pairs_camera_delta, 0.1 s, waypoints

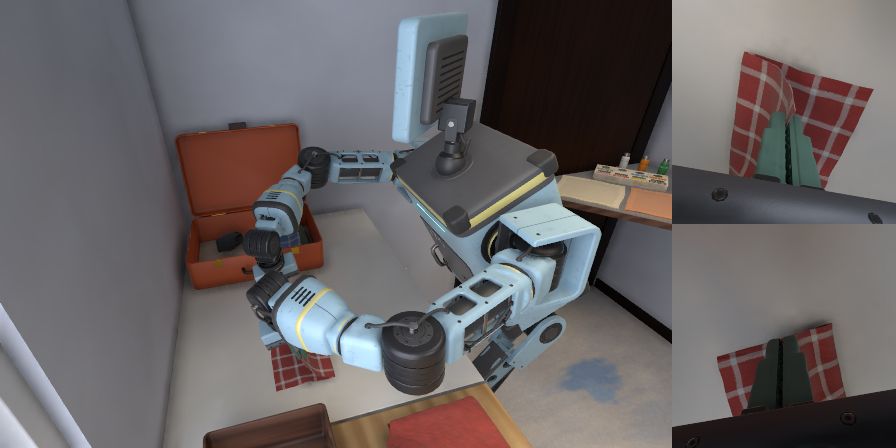R -140 186 1077, 20 67 72, 93 -35 7, 2. L -82 297 881, 24 77 60, -93 35 -7, 2. Base. Camera 773, -3 -86 -50

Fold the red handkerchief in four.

R: position x=-9 y=+15 z=+0 rotation rx=+0.5 ry=+0.6 rz=-1.1 grip=-2 | L: position x=-9 y=+15 z=+1 rotation rx=-0.5 ry=-0.6 rz=+0.9 grip=-2 | base forward=+0 left=+0 turn_left=+0.0
